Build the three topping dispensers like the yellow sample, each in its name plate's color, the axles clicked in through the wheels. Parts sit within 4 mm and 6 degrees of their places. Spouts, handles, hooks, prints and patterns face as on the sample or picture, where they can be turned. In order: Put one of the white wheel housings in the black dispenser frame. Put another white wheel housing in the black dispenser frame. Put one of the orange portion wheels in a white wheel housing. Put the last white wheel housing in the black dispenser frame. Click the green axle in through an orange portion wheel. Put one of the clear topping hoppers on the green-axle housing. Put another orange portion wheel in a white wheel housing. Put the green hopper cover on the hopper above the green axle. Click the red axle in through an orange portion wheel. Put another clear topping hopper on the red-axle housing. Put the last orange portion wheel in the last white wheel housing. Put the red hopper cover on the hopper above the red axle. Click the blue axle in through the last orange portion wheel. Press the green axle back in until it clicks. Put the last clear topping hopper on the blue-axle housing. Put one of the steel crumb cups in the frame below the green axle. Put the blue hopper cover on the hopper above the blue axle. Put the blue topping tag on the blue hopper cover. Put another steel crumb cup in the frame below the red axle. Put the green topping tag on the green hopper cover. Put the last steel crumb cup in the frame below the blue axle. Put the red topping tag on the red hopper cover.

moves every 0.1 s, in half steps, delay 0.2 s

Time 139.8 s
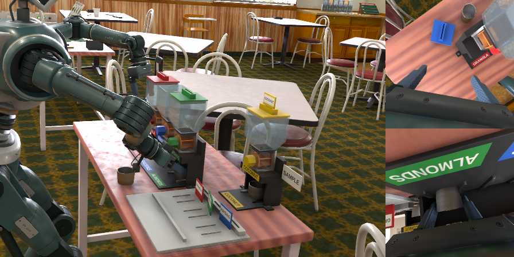C519 R505661619574558534460498591065e471591536 L465625708524597489458500409097e386568746

R440488471 L593556495501500498460e582522458
R429484466 L593560497501500498464e579530453
R432484456499506504500 L585570496
R445484448497514510500 L576572496
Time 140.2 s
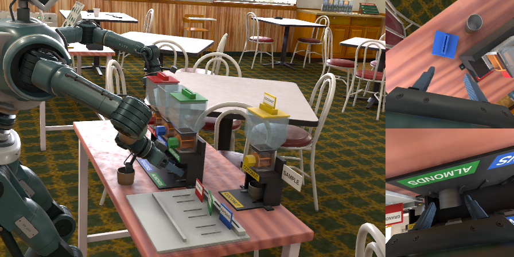C519 R493658614574558534459498591069e468591531 L485637707523597490458500409057e402573737

R476488442496524513500 L559562497
R503492440495530517500 L544546499
R520492439494532519500 L523524499
R522492442496532520500 L509508498
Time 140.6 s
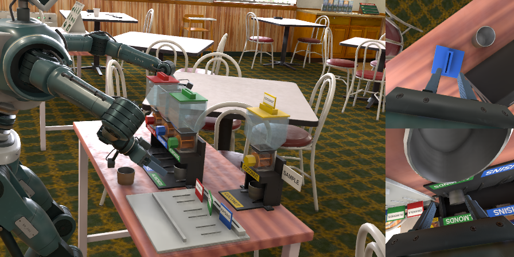C519 R486656604573564524471498596069e464589524 L497649706523597490458500409039e413581727

R520494441498532520500e489472480
R522494442498532520500
R522494442498532520500
R520492441500534521500
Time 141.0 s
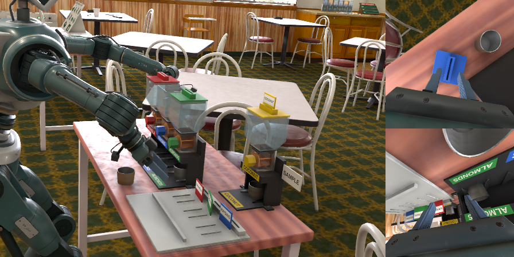C519 R491655592566575506494498600069e462583519 L499651706524597490458501409039e414582726

R517492443502534520500
R519492443504532520500
R519492445504532520500
R519492445504532520500
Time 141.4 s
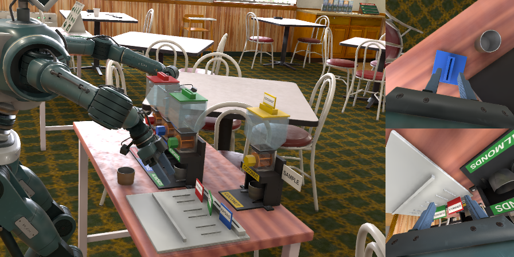C519 R496653578552585490521498598069e457580514 L499651706524597490458501409039e414582726

R520492448507532519500
R524490449509532519500
R524490449509532519500
R527486452509532517500
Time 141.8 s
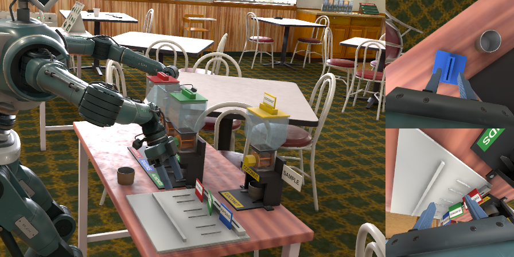C519 R500651567537592484543498590069e453577510 L499651706524597490458501409039e414582726

R528486454510532516500
R533486454512532516500
R538486457512532516500
R545486461514532515500
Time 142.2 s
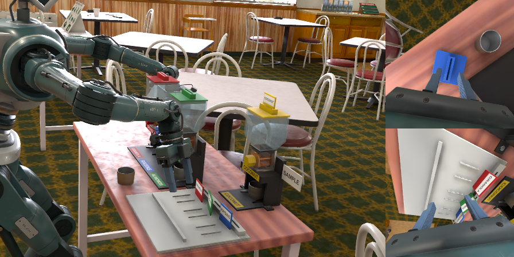C519 R506648557521597484563499577069e451576508 L499651706524597490458501409039e414582726

R554488466515532513500
R564492469515532513500e530496526
R578498478515532513500e544498542
R586502484515530511500e549500552
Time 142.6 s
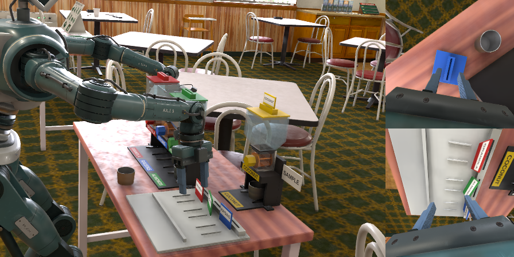C519 R516646550509599490578499562069e454575511 L499651706524597490458501409039e414581726

R576504490513526506500
R559502493510518503500
R531502495504510501500
hold
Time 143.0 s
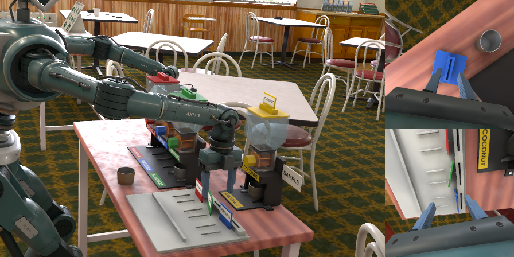C519 R532646547501600500589499545069e464576521 L499651706524597490458501409039e414582726

hold
hold
R500500500500500500500
R500500500 L500502500
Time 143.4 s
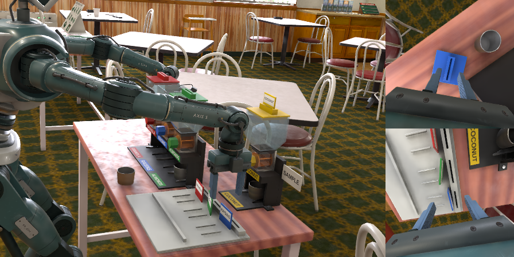C519 R535647546501600500590499543069e465577522 L499651706524597490458501409039e414582726

L502514501
L504526499498500501500
L504538499
L504542499
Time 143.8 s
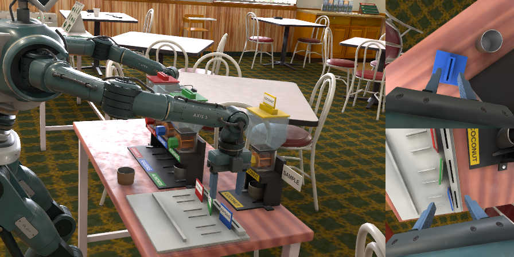C519 R535646546501600501590499543069e465577522 L499655706523597489458500409039e415583725

L504538499
L503532497
L502518499
hold
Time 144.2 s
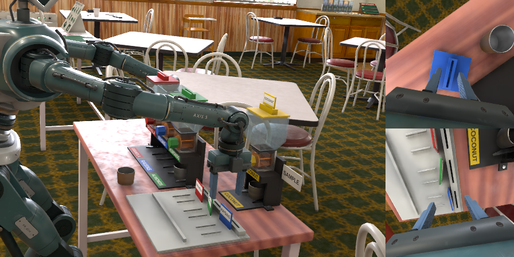C519 R535647546501600501590499543069e465577522 L500662705523597489458499409039e416588722

hold
hold
L500498500500500500470
hold
hold
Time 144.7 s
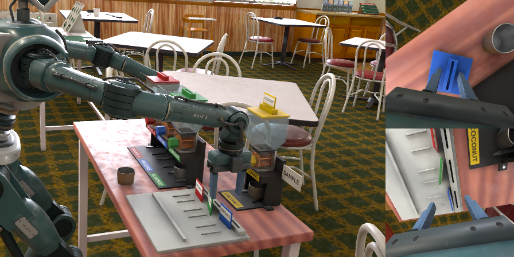C519 R535647546501600501590499543069e465577522 L500663706523597489458499409029e416588722

hold
hold
hold
L500490500
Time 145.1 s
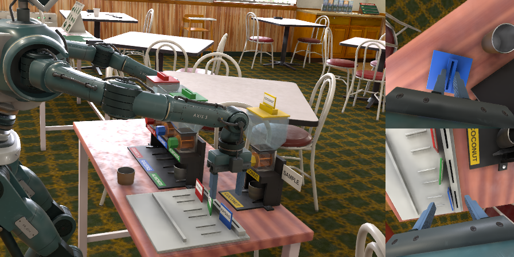C519 R535647546501600501590499543069e465577522 L500663706523597489458499409018e416588722

L500468500
L504438501501502498500
L505414504499506498500
L507400504499510498500
L509392505499514498500
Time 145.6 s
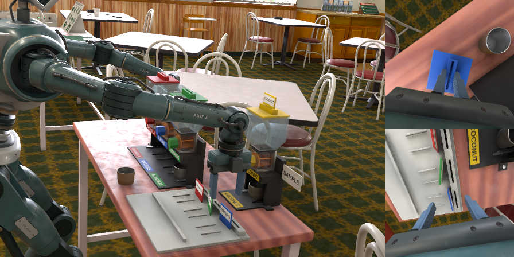C519 R535647546501600501590499543069e465577522 L501651706524596488457500410018e415583725

L511390503499516498500
L511390503499516498500
L510390503497516497500
L511388505497516497500
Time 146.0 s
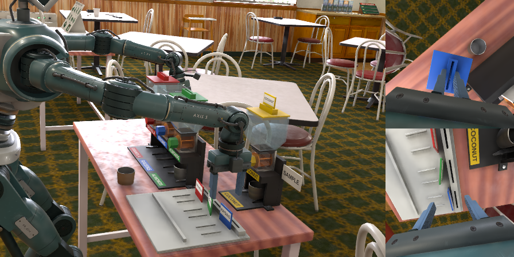C519 R535647546501600501590499543069e465577522 L503629707524596485447500415018e415573726

L511388503499516498500
L511388499499516498500
L506392487497518497500
L496396472497520497500
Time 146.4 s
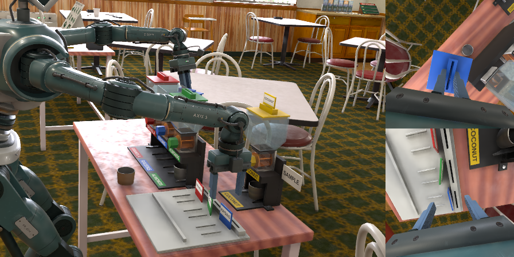C519 R535647546501600501590499543069e465577522 L505605707524595480437499422018e417563722

L487408448497520495500e497450489
L479426425497520495500e493460496
L471444410497520497500e492474500
L468460400497520497500e491482502
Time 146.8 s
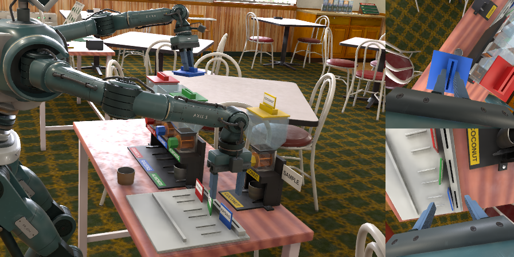C519 R535646546501600501590499543069e465576522 L502586697524594475427500432018e417554719

L464472397497518497500
L463478395496516499500
L467486394498518501500
L472496391499520502500
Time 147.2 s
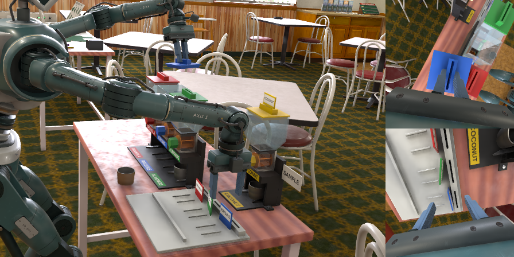C519 R535646546501600501590499543069e465576522 L496580679522593471419501441018e416550719

L482514394505520504500
L496536403511520505500
L507546421515518507500
L512542445513512506500
